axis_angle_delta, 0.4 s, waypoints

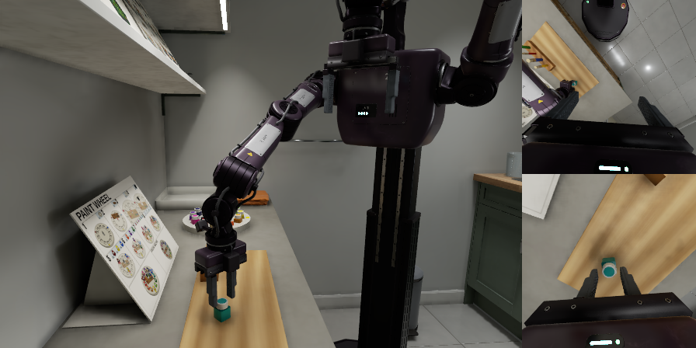R 627 -150 64, 0 0 -100, -99 11 0, 40. L 491 84 486, 0 0 -100, 0 100 0, 110. Base. Camera 1091 334 470, -77 -62 -18, -63 78 1

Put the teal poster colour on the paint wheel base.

right position: 0.0 -0.1 -1.2; rotation: 0.48 -0.80 -0.36 0.1
left position: 0.0 -0.1 0.0
base: 0.0 0.0 0.0
